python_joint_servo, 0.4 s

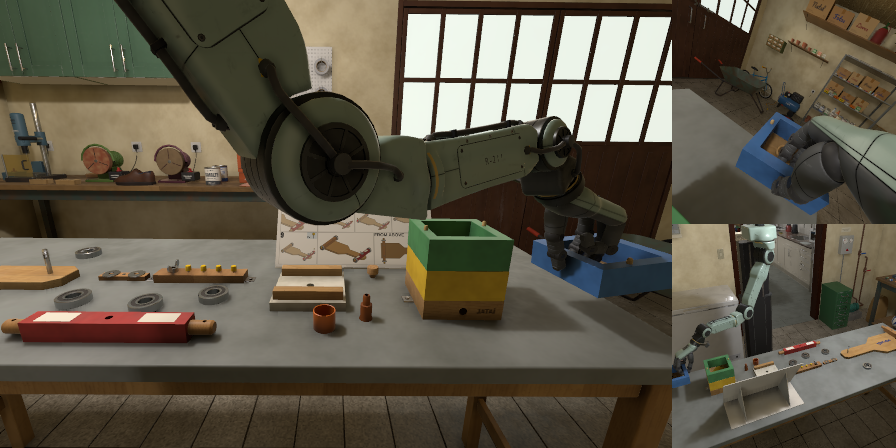R joints 66 29 70 -10 -51 25, 380 -679 123, 18 -16 -97, 6 -98 18, 15, tips 18 41 150, 29 75 149, 4 74 148, -13 48 79. Torso joints 772. Camera -97 -208 325, 96 -9 -26, -9 -100 1
arm.servo_j([1.152, 0.500, 1.216, -0.168, -0.891, 0.444])
arm.gripper.move(0.015)
arm.move_thumb(0.018, 0.041, 0.150)
arm.move_index(0.029, 0.075, 0.149)
arm.move_middle(0.004, 0.074, 0.148)
arm.move_ring(-0.013, 0.048, 0.079)
torso.move(0.772)

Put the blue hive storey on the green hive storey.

arm.servo_j([1.226, 0.513, 1.363, 0.150, -1.062, 0.006])
arm.gripper.move(0.000)
arm.move_thumb(0.020, 0.062, 0.144)
arm.move_index(0.028, 0.063, 0.145)
arm.move_middle(0.005, 0.063, 0.143)
